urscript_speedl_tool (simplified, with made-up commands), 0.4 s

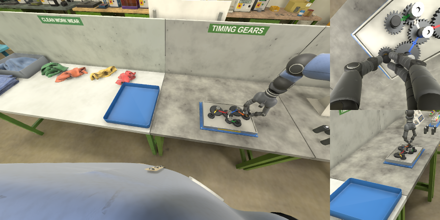R 587 628 428, 0 100 -1, -66 1 75, 13, tips 0 -17 177, 15 19 178, -15 17 178. Base. Camera 717, 0 81 59, 100 1 0

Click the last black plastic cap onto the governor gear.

speedl(in_tool([-0.001, -0.002, 0.024, 0.02, 0.05, 0.00]), a=5)
rq_move(255)
set_thumb([0.000, 0.000, 0.000])
set_index([0.000, 0.000, 0.000])
set_middle([0.000, 0.000, 0.000])
set_base([0.000, 0.000, 0.000])
